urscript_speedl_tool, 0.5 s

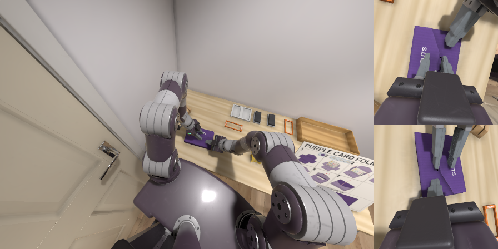R 140 764 352, -53 71 47, 27 -38 89, 0. L 91 760 398, 55 83 -12, -30 6 -95, 30. Base. Camera 1584, 0 84 54, 100 0 0

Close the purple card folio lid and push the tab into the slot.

speedl(in_tool([0.000, 0.000, 0.000, 0.00, 0.00, 0.00]), a=5) # right
rq_move(255) # right
speedl(in_tool([-0.003, 0.005, 0.006, -0.05, 0.00, -0.04]), a=5) # left
rq_move(174) # left
set_base([0.000, 0.000, 0.000])
